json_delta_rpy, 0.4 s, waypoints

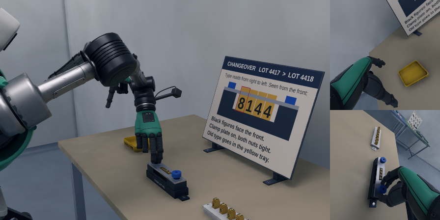R 496 -84 69, 1 1 -100, -34 -94 -1, 22, tips 15 27 125, 24 65 126, 6 63 126, -10 40 66, -21 39 60. L 541 251 158, 0 0 -100, -100 0 0, 96, tips 15 12 123, 23 -106 124, 6 -106 125, -10 -40 66, -21 -39 60. Base. Camera 11 -1055 511, 46 85 -27, 87 -48 -4

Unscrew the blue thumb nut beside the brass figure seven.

{"right": {"position": {"x": -1.0, "y": -1.8, "z": -2.0}, "rotation": {"roll": -0.3, "pitch": -0.2, "yaw": 51.7}, "grip": 0.03, "thumb": {"thumb_x": 1.1, "thumb_y": 22.8, "thumb_z": -6.4}, "index": {"index_x": -1.0, "index_y": -12.0, "index_z": -3.0}, "middle": {"middle_x": 0.0, "middle_y": -9.0, "middle_z": -4.0}, "ring": {"ring_x": 0.0, "ring_y": 0.0, "ring_z": -4.1}, "little": {"little_x": 1.0, "little_y": 0.0, "little_z": -3.2}}, "left": {"position": {"x": 0.0, "y": -0.3, "z": 0.0}, "thumb": {"thumb_x": 0.0, "thumb_y": -0.3, "thumb_z": 0.1}, "index": {"index_x": -0.6, "index_y": -0.1, "index_z": 0.0}, "middle": {"middle_x": -0.4, "middle_y": 0.0, "middle_z": 0.0}, "ring": {"ring_x": -0.1, "ring_y": 0.9, "ring_z": 1.1}, "little": {"little_x": 0.3, "little_y": 0.0, "little_z": 0.0}}, "base": {"forward": 0.3, "left": 0.1, "turn_left": 0.0}}
